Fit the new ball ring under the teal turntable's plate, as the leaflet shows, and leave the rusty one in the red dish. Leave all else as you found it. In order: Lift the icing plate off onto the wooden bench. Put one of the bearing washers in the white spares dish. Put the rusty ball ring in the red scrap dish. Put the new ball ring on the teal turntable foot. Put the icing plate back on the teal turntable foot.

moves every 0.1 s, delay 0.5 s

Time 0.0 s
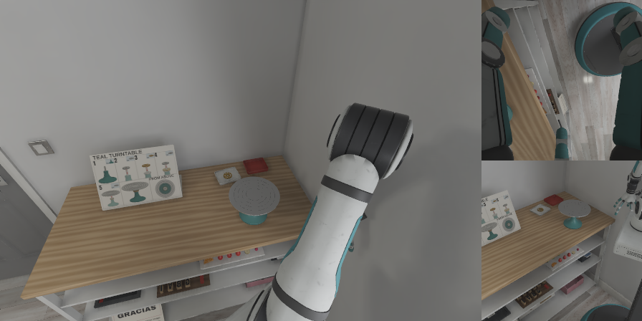C539 R580693372500600500419500441158t500410647i585472647m553573647r447573647l415472647e545549323

R499499499
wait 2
Re498502497
Re497504495
R500498499e496505494
Re495506493
Re494507492
Re494509491
Re493510490
Re493511490
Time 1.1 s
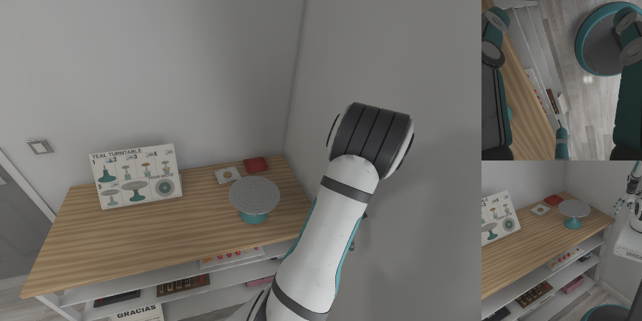C539 R580691372500600500419500441158t500410647i585472647m553573647r447573647l415472647e544547321

Re492512489
Re492513489
Re492514489
Re492514489
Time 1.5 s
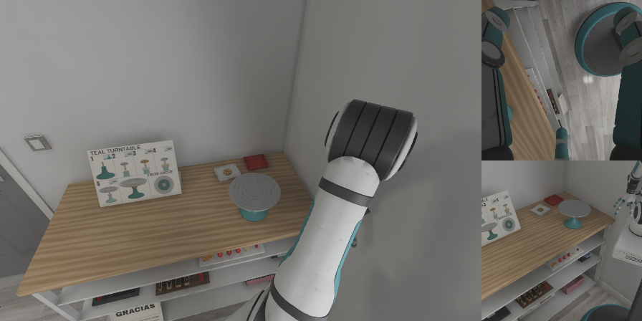C539 R580684372500600500419500441158t500410647i585472647m553573647r447573647l415472647e542544317

Re492515489
Re492515489
Re493515489
Re493515490
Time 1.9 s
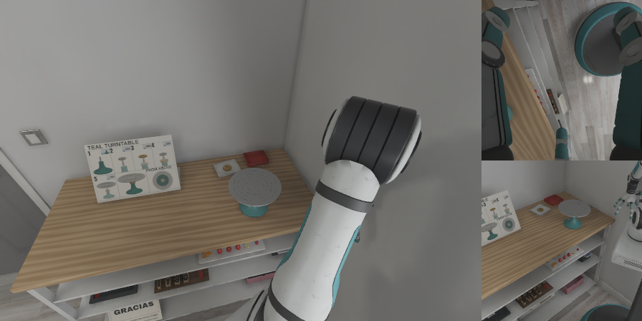C539 R580676372500600500419500441158t500410647i585472647m553573647r447573647l415472647e539541314

Re493516490
Re493517490
Re493517490
Re494517491
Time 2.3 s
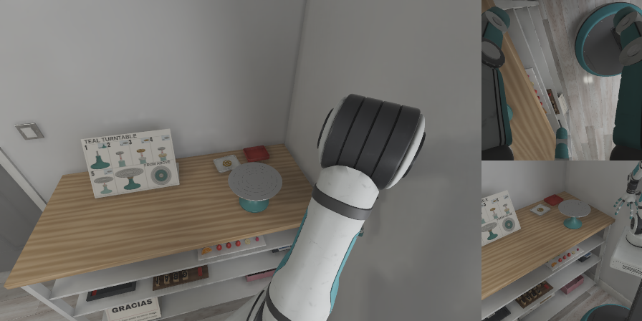C539 R580666372500600500419500441158t500410647i585472647m553573647r447573647l415472647e535538308

R499500500e494517492
Re495515493
Re496512494
Re497510496
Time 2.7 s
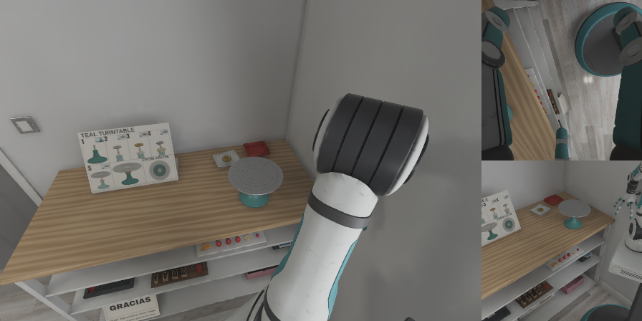C539 R580657372500600500419500441158t500410647i585472647m553573647r447573647l415472647e532536303

Re498508497
Re498507498
hold
hold
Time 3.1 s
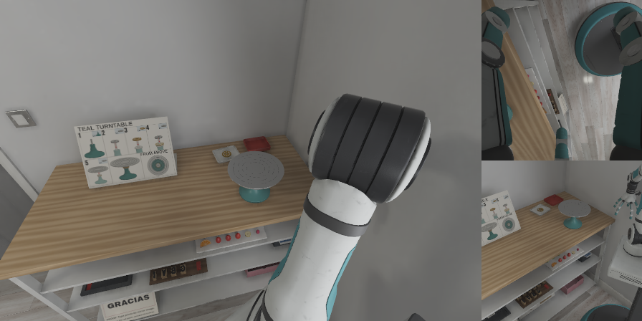C539 R580649372500600500419500441158t500410647i585472647m553573647r447573647l415472647e530535300

hold
hold
hold
B501505497
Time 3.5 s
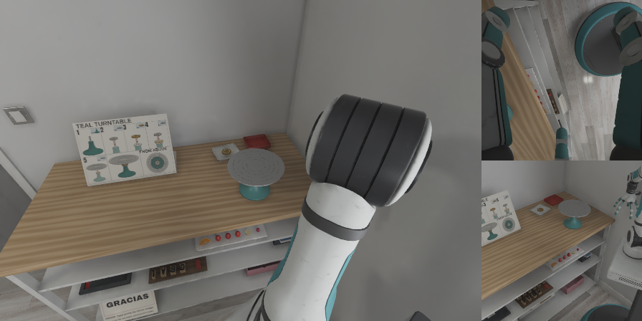C539 R580646372500600500419500441158t500410647i585472647m553573647r447573647l415472647e529535299

B502514492
B504524486
R497499498 B505533481
B507541476
B508549471
